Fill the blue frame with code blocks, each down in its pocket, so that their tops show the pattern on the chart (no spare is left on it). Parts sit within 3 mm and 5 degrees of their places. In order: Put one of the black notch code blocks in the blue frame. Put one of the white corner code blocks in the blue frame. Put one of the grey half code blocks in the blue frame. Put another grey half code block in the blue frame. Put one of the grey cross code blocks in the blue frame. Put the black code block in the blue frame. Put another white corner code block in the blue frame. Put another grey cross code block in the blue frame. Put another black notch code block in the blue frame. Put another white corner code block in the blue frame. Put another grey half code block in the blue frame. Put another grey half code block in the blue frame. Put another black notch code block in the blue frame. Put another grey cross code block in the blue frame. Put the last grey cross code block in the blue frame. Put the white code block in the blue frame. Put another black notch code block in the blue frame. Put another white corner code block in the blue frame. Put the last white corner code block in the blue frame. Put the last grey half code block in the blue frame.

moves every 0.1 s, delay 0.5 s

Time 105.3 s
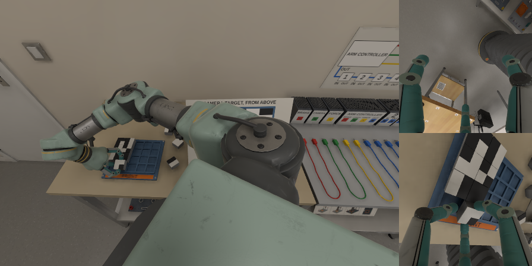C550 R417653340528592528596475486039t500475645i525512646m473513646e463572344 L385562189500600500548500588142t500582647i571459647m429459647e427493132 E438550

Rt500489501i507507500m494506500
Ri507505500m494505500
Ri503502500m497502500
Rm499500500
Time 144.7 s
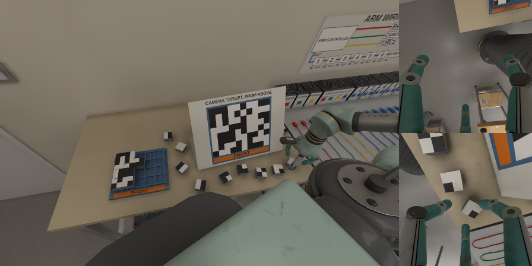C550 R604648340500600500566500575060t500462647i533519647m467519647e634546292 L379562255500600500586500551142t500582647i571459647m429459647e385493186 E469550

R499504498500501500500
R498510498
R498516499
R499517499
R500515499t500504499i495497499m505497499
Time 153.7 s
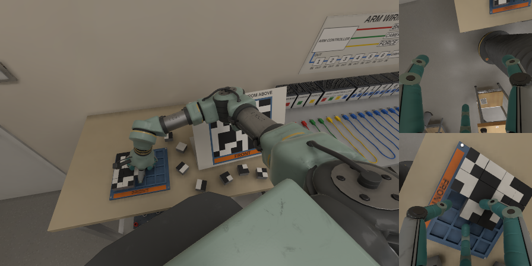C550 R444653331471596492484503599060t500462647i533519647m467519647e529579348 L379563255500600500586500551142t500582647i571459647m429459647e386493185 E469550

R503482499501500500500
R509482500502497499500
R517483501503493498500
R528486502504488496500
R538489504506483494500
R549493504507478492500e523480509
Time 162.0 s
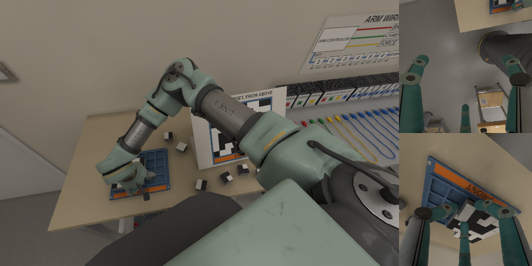C550 R447651322495596529402500482040t500474645i526512646m474512646e497555339 L379563255500600500586500551142t500582647i571459647m429459647e386493185 E469550

Rt500489501i506507500m494507500
R502498500t500490501i507507500m494507500
Ri507505500m494505500
Ri503502500m497502500
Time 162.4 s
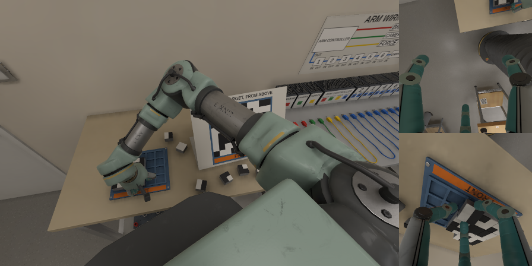C550 R447653322495596529402500482040t500474645i526512646m474512646e496556339 L379563255500600500586500551142t500582647i571459647m429459647e386493185 E469550

Ri501500500m499500500
hold
hold
R502495499e503501502
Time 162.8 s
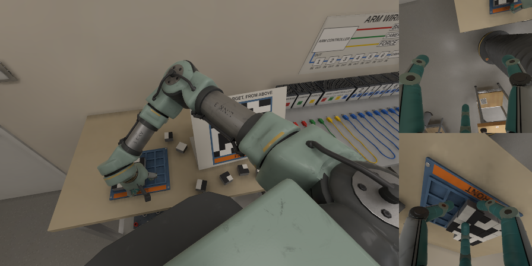C550 R447653322495596529402500482054t500465646i530518646m470518646e497556339 L379563255500600500586500551142t500582647i571459647m429459647e386493185 E469550

R502490499
R502485499
R503482500
R509482499499502500500
R518483499497503500500
R531485499495505500500
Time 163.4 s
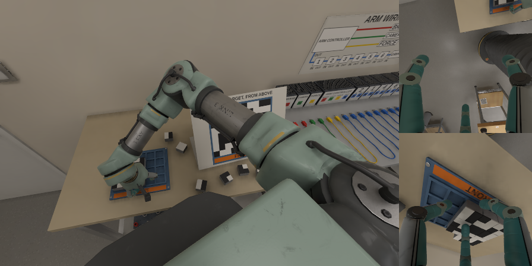C550 R447653322495596529402500482060t500463646i533519646m467519646e497556339 L379563255500600500586500551142t500582647i571459647m429459647e386493185 E469550

R543487498493507501500
R555490498491509501500
R564493497489511500500
R572497497487512499500e569506525
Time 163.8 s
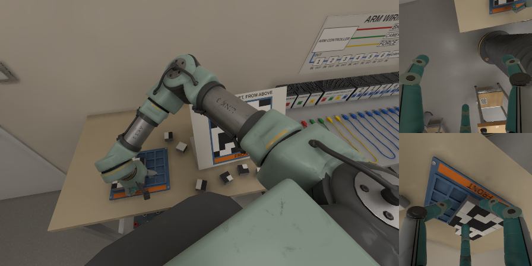C550 R448647322495596528402500482060t500463646i533519646m467519646e498552340 L379562255500600500586500551142t500582647i571459647m429459647e386493185 E469550

R576500496487513499500e575510521
R574504496487512499500e578512516
R569506496489512498500e573511510
R560507497492510498500e562510504
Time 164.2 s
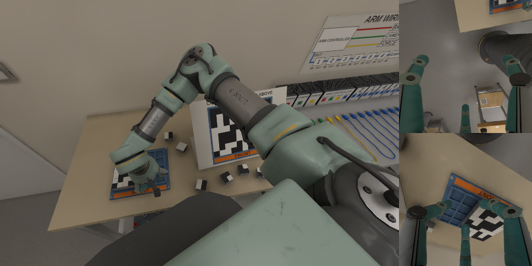C550 R461643321496598522401498490060t500463646i533519646m467519646e510549347 L379562255500600500586500551142t500582647i571459647m429459647e386493185 E469550

R550508496496509499500e550508501
R539507497499507500500
R531506497500505500500
R521504498500503500500
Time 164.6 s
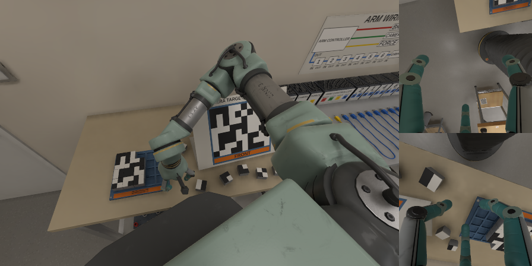C550 R485643319498600507400498505060t500463646i533519646m467519646e535551354 L379563255500600500586500551142t500582647i571459647m429459647e386493185 E469550

R515503499500502499500
R508501500
R505500500500501500500
hold
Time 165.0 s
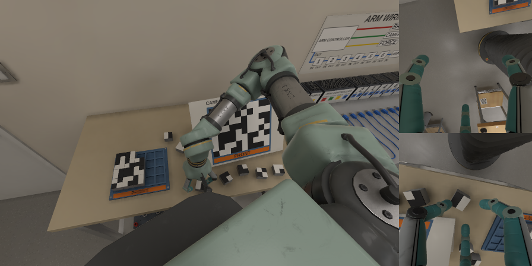C550 R504646318499600500401499516060t500463646i533519646m467519646e554554355 L379562255500600500586500551142t500582647i571459647m429459647e386493185 E469550

hold
hold
R501506499
R501512499
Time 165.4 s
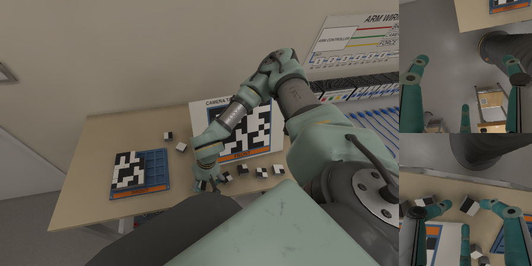C550 R510647318500600500402500519060t500463646i533519646m467519646e559556354 L379562255500600500586500551142t500582647i571459647m429459647e386493185 E469550

R501517499
R501518499t500501500i498499500m502499500
R501515499t500503499i496498499m504498499
R501512499t500503500i498499500m503499500
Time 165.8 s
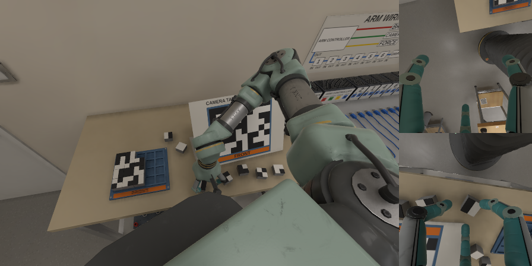C550 R510647318500600500402500520060t500463646i533519646m467519646e560556354 L379563255500600500586500551142t500582647i571459647m429459647e386493185 E469550

R501507499t500501500i498499500m502499500
Rt500503500i496497500m504497500
R500501499t500504500i496498500m503498500
Ri497498500m504498500
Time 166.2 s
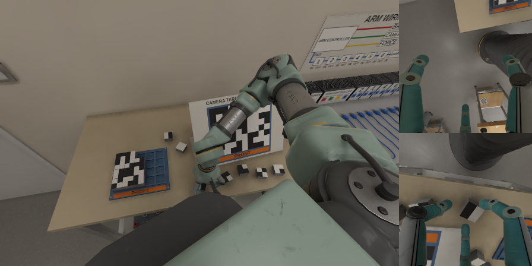C550 R510653317500600500402500520059t500463646i533519646m468519646e559559354 L379563255500600500586500551142t500582647i571459647m429459647e386493185 E469550

R499499500t500504501i497498501m503498501
Rt500504501i497498501m501500501
R499496500t500499500i499500500m501500500
R500493500t500502499i495498498m505497498
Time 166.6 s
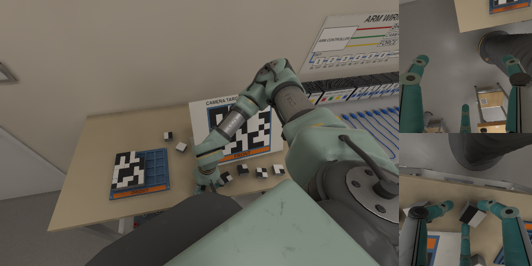C550 R510656317500600500402500520050t500466646i529516646m471516646e559562354 L379563255500600500586500551142t500582647i571459647m429459647e386493185 E469550

R501484499m506497498
R501475499t500505499i493497498m508496498
R501469499
R501469499
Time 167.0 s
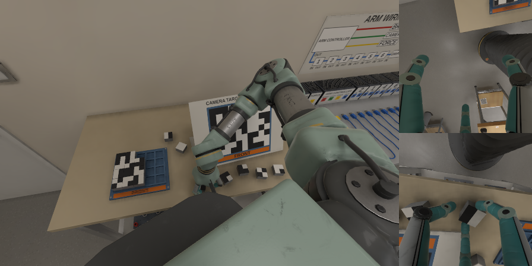C550 R509656318500600500402500520044t500472647i527515647m473515647e558562354 L379563255500600500586500551142t500582647i571459647m429459647e386493185 E469550

R501478499m506499498
hold
hold
hold
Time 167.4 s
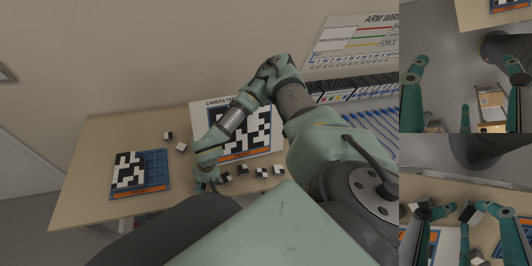C550 R509651317499600500402499520040t500474646i526513646m474513646e559559354 L379563255500600500586500551142t500582647i571459647m429459647e386493185 E469550

R501499500
hold
hold
R495497501500503500500
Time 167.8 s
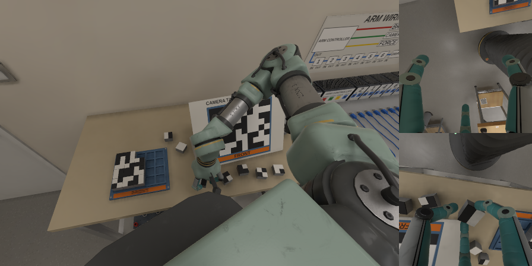C550 R509644318500600500402500520039t500475645i526513646m474512646e560553355 L379563255500600500586500551142t500582647i571459647m429459647e386493185 E469550

R489495502500508500500
R479494505500513501500
R472493506500518502500
R464492509499523504500
R458492511498527506500
R452493513497531508500
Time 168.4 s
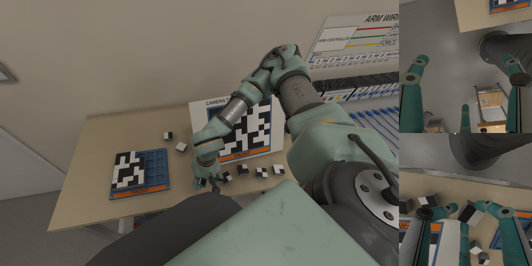C550 R508644318500600500402500522039t500475645i526513646m474512646e560553354 L379562255500600500586500551142t500582647i571459647m429459647e386493185 E469550

R448495514497533510500
R446497514496535510500
R446499514495535510500
R449501513494533510500
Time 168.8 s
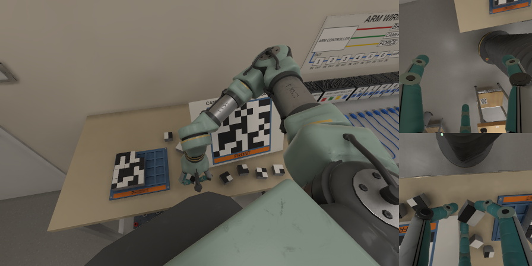C550 R498641321497600500410497543039t500475645i526513646m474512646e555554355 L379563255500600500586500551142t500582647i571459647m429459647e386493185 E469550

R454503512494529509500
R461504511494525508500
R467504509494521507500
R474503507495517505500
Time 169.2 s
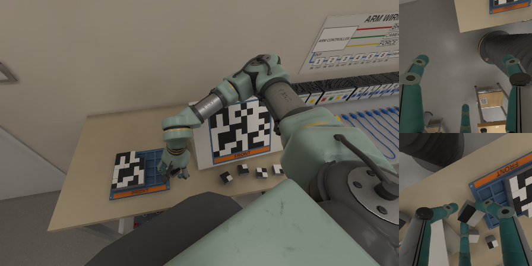C550 R479640326486599499435492575039t500475645i526513646m474512646e549559355 L379563255500600500586500551142t500582647i571459647m429459647e386493185 E469550

R481503505497513504500
R487501503498509503500
R492501502499506502500
R496499501499503502500
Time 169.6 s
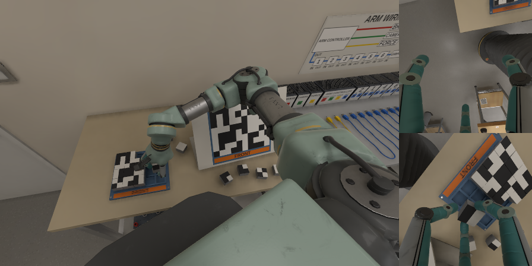C550 R463642330476597498465494594039t500475645i526513646m474512646e542566353 L379563255500600500586500551142t500582647i571459647m429459647e386493185 E469550

R499499500
hold
hold
R501505500501500500500
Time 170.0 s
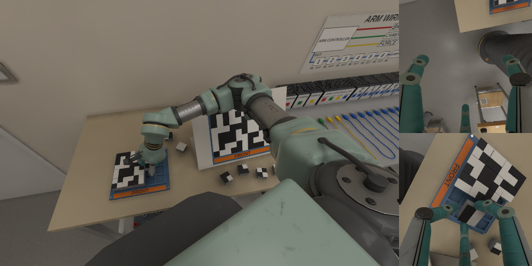C550 R456643332472596498480497598039t500475645i526513646m474512646e539571352 L379563255500600500586500551142t500582647i571459647m429459647e386493185 E469550

R501511500501501500500
R501517500
R500517499
R500514499
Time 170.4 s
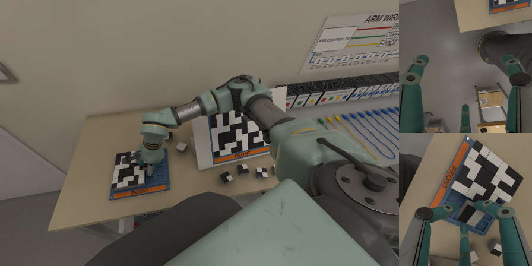C550 R455643332470595498482497598039t500475645i526513646m474512646e539572352 L379563255500600500586500551142t500582647i571459647m429459647e386493185 E469550

R500511499
R500507499
R500504500
R501503500
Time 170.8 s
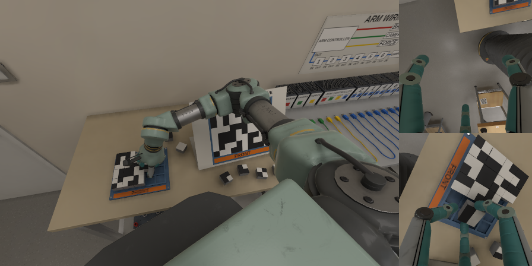C550 R454647332471596498483496598039t500475645i526513646m474512646e538574351 L379563255500600500586500551142t500582647i571459647m429459647e386493185 E469550

R502503500
hold
R502501499
Rt500498500i496500499m504500499
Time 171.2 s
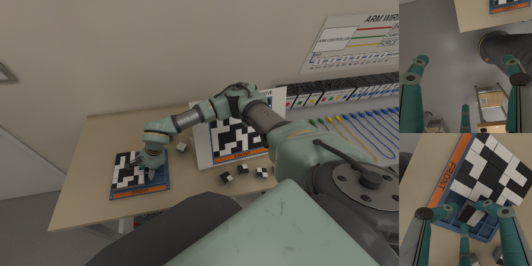C550 R454651332471596499483496598039t500475645i526513646m474512646e537577350 L379563255500600500586500551142t500582647i571459647m429459647e386493185 E469550

R502499498t500495501i499502500m501502500
Rt500487501i506506500m494506500
Ri507506500m493507500
Ri507505500m493506500
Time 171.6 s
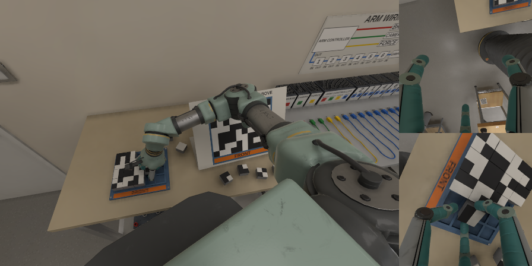C550 R454653333470596499483496598039t500475645i526513646m474512646e537578350 L379563255500600500586500551142t500582647i571459647m429459647e386493185 E469550

Ri503502500m497502500
hold
hold
hold
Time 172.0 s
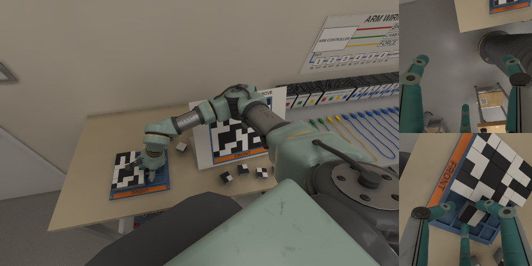C550 R454653332470596499483496598050t500467646i529516647m471516646e537578350 L379563255500600500586500551142t500582647i571459647m429459647e386493185 E469550

R502495499
R502490499
R501485499
R502483500
R508482500500500499500
R517483500500500497500
R529485499500500495500
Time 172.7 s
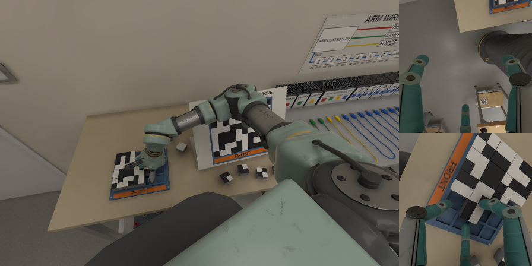C550 R454653332470596499483496598061t500462646i533519647m467519646e538578350 L379563255500600500586500551142t500582647i571459647m429459647e386493185 E469550

R539487499500500493500
R550490499500501491500e528487505
R558491500501501490500
R565493500501501489500
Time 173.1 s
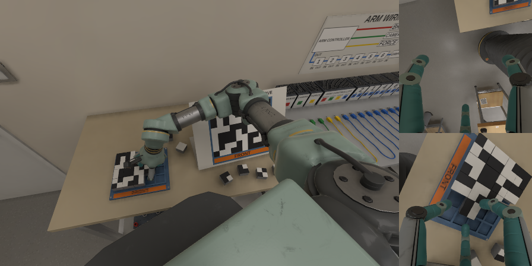C550 R455648332471596499483496598061t500462646i533519647m467519646e538575351 L379563255500600500586500551142t500582647i571459647m429459647e386493185 E469550

R570493500501500488500
R573496499500501487500
R574498499500501487500
R574500499500501490500
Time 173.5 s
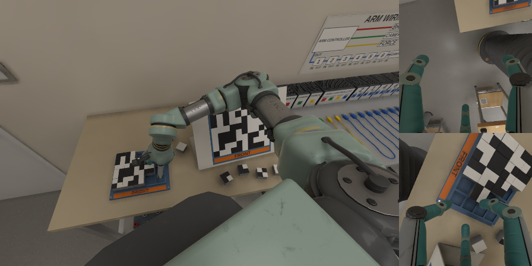C550 R467643332478597499483497598061t500462646i533519647m467519646e545569353 L379563255500600500586500551142t500582647i571459647m429459647e386493185 E469550

R574501500
R575503500
R575506499500501499500
R571507498
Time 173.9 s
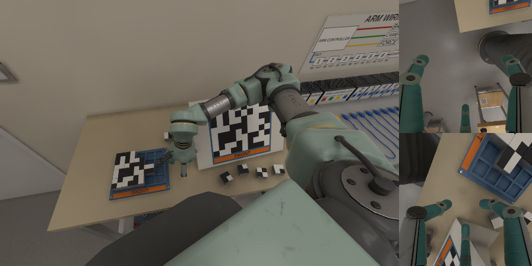C550 R490641332491600500484498599061t500462646i533519647m467519646e560563353 L379562255500600500586500551142t500582647i571459647m429459647e386493185 E469550

R564508499
R554507499
R545507500500501500500
R536506499
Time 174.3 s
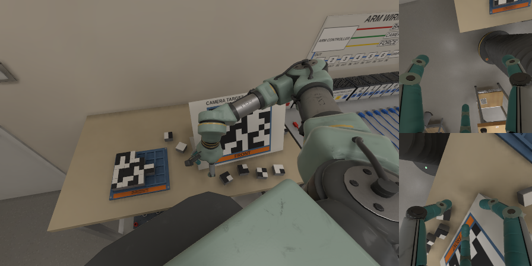C550 R516642332500600500484500599061t500462646i533519647m467519646e581560349 L379562255500600500586500551142t500582647i571459647m429459647e386493185 E469550

R528505499
R520503499
R513501499
R507500499
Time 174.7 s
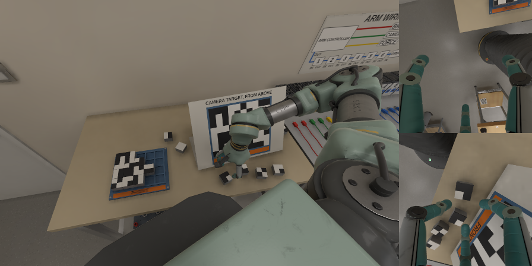C550 R539645332500600500485500599061t500462646i533519647m467519646e603557336 L379562255500600500586500551142t500582647i571459647m429459647e385493185 E469550

R503500499
hold
R501499500
hold
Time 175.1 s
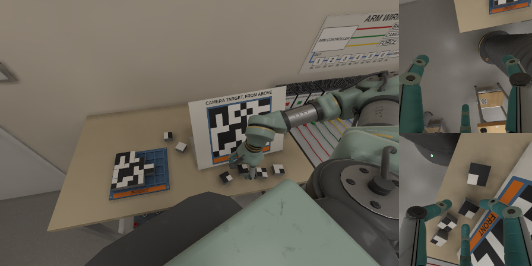C550 R550647332500600500486500599061t500462646i533519647m467519646e612556328 L379562255500600500586500551142t500582647i571459647m429459647e385493186 E469550

hold
hold
hold
hold
R499499498
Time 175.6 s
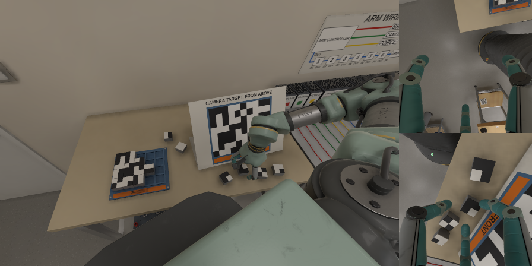C550 R551647332500600500486500599061t500462646i533519647m467519646e614556327 L379562255500600500586500551142t500582647i571459647m429459647e385493186 E469550

hold
hold
R500499499
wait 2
R500505499
R500512499
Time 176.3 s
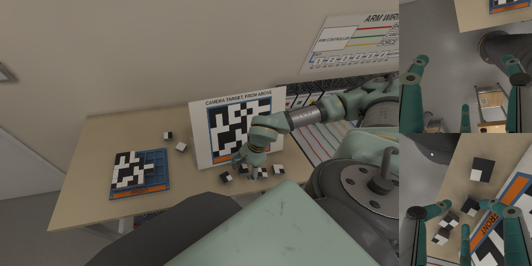C550 R551647332500600500486500599061t500462646i533519647m467519646e614556327 L379562255500600500586500551142t500582647i571459647m429459647e385493186 E469550

R500517499
R501518499t500502500i498499500m502499500
R501515499t500503499i496498499m504498499
R501511499t500503500i497499500m502499500
R500507499i498499500m502499500
Rt500503499i496498499m504497499
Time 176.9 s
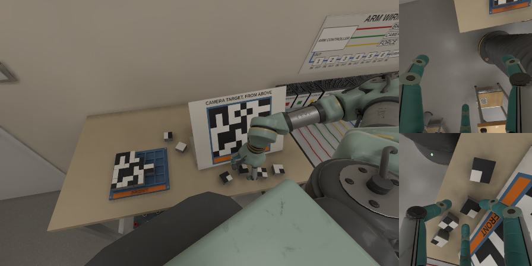C550 R551649332500600500486500599061t500462646i533519647m467519646e613557328 L379562255500600500586500551142t500582647i571459647m429459647e385493186 E469550

Rt500504500i496498500m504498500
R500499500m503498501
R500499501t500503501i497498501m503499501
Rt500504500i497498500m504498500
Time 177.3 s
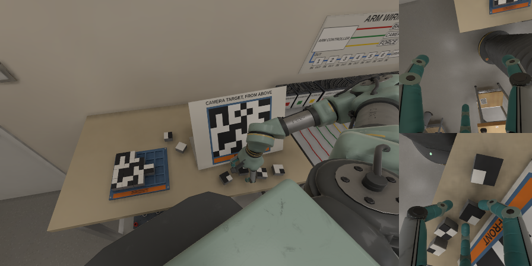C550 R551655332500600500486500599055t500465646i531518646m469518646e611559329 L379562255500600500586500551142t500582647i571459647m429459647e385493185 E469550

R500497501t500500501i499500500m502499500
R501493500t500502499i495498498m505497498
R501484499t500502499m506497498
R501475499t500504499i493497498m507497498
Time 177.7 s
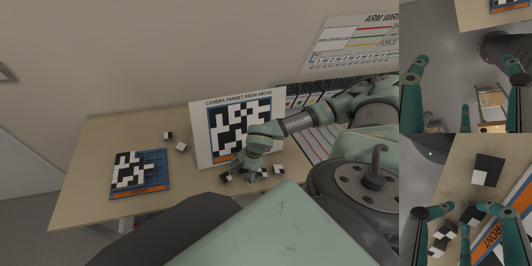C550 R551656332500600500486500599047t500469646i527516646m472516646e610559330 L379562255500600500586500551142t500582647i571459647m429459647e385493185 E469550

R500469498
R500468499
R500477498
R500488499
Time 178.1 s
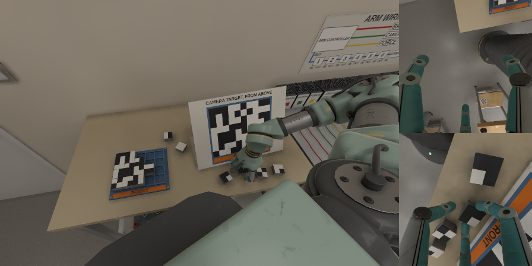C550 R551656332500600500486500599044t500471647i527515646m473515647e611559329 L379562255500600500586500551142t500582647i571459647m429459647e385493185 E469550

hold
hold
hold
hold
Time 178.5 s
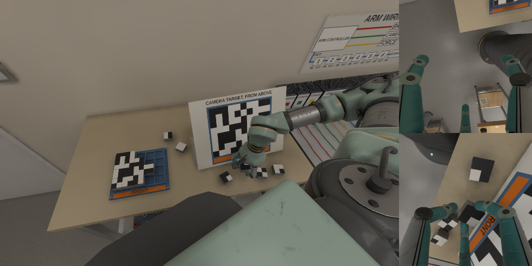C550 R551646332500600500486500599040t500474646i526513646m474513646e614556327 L379562255500600500586500551142t500582647i571459647m429459647e385493185 E469550

R493497498
R485495497
R472493496500499500500
R463492495e465504530
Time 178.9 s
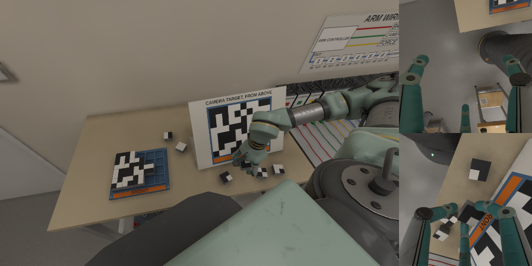C550 R551644332500600500486500599040t500475646i526513646m474513646e615555326 L379562255500600500586500551142t500582647i571459647m429459647e385493186 E469550

R452491494e453504537
R444490493e442504540
R437491492500499500500
R432492491
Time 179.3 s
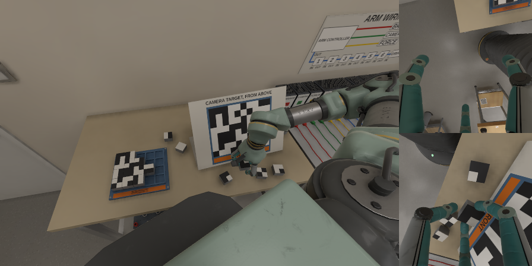C550 R549643332500600500486500599040t500475646i526513646m474513646e613555328 L379562255500600500586500551142t500582647i571459647m429459647e385493186 E469550

R429493490
R428495490500499502500
R429497490500499506500
R430499490499499509500
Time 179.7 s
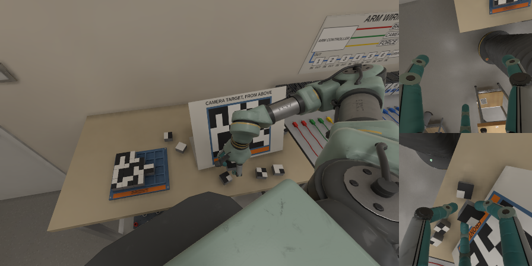C550 R534641330500600500485500599040t500475646i526513646m474513646e599557339 L379562255500600500586500551142t500582647i571459647m429459647e385493186 E469550

R430501490499499512500
R431503491498499513500
R435505492499499513500
R441505493499500511500
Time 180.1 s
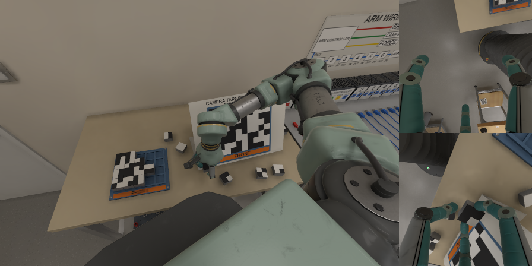C550 R510639328500600500484500599040t500475646i526513646m474513646e573560351 L379563255500600500586500551142t500582647i571459647m429459647e386493185 E469550

R449506493499500510500
R458505494499500508500
R467505495499499507500
R475503497500499506500
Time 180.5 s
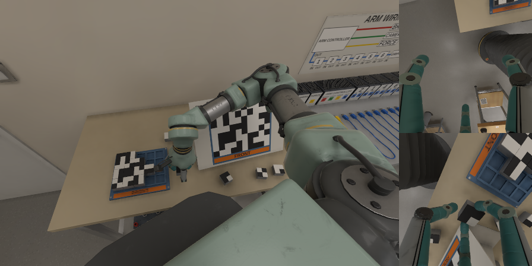C550 R484640325488599499483499599040t500475646i526513646m474513646e554565353 L379563255500600500586500551142t500582647i571459647m429459647e386493185 E469550

R484502498
R490501498500500503500
R495500499
R498499499
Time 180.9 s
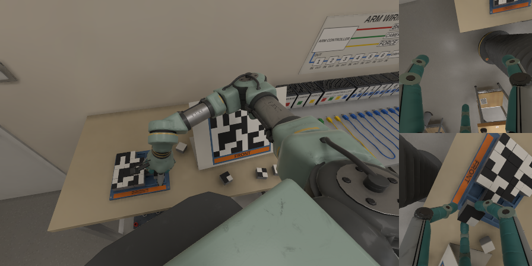C550 R465642323477597497483499599040t500475646i526513646m474513646e542571352 L379563255500600500586500551142t500582647i571459647m429459647e386493185 E469550

hold
hold
hold
R501499500
